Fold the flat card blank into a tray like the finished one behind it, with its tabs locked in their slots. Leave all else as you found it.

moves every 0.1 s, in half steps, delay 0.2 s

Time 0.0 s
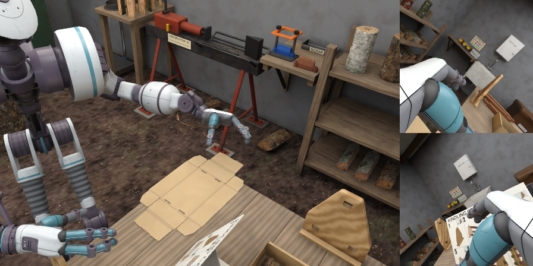C538 R442678383573533560568475432119t521486652i530630654m506630655e314745414 L532707500514524404401507487119t521513652i530370654m506370654e401714605

hold
R500494500e492492494 L500494500
R500480500e480474481 L501482498e503486503
R500462500498500499500e470452473 L501466498498500499500e503474503
R500450500e469436472 L500452497e503466503
R498438499498500499500e473428473 L500442500498500499500e503464500
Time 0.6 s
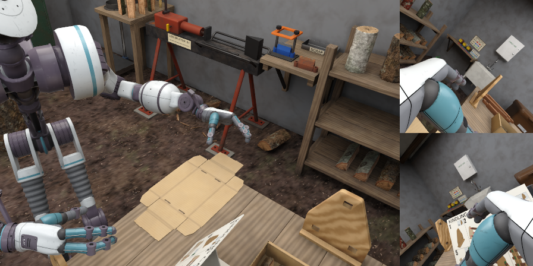C538 R442674383573534560568474432119t521486652i530630654m506630655e311740411 L533703500514523404401507487119t521513652i530370654m506370654e401711606

R500440500e476430478 L500442500e504466498
R500446500e480434486 L500450500e503470497
R500454500500500500500e479438494 L500456500500500500500e501472496
R499454502e480438496 L500456500e501474496
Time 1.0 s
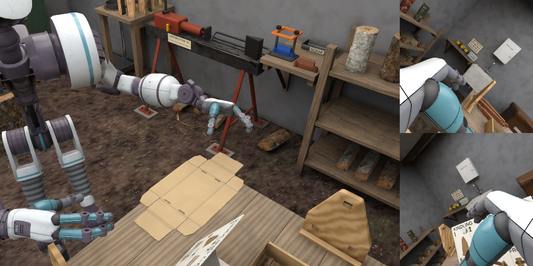C538 R442662382573534560568473432119t521486652i530630654m506630655e306726406 L533691500514522403401508487119t521513652i530370654m506370654e402704605

R499456502e481438498 L500456500e501476496
R500454500498500499500e481436498 L500456500e502478494
R500456500e480434499 L500458500500500500500e501480493
R500458500e479434501 L500458500e501482493
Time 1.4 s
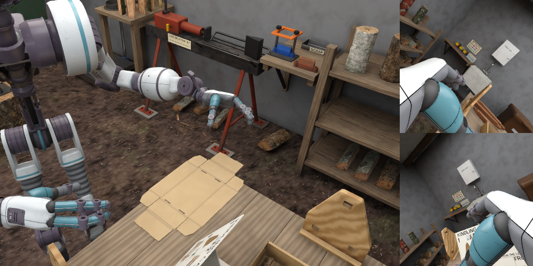C538 R442653383573533560568473432119t521486652i530630654m506630655e303716405 L533683500514522403401508487119t521513652i530370654m506370654e402701605

R500466500e479436504 L499464502e501486493
R500476500503500503500e478440508 L500472503502500501500e499490492
R500492500e477448512 L500484503504500501500e499496492
R501508498503500503500e480470509 L499498502504500501500e500496497
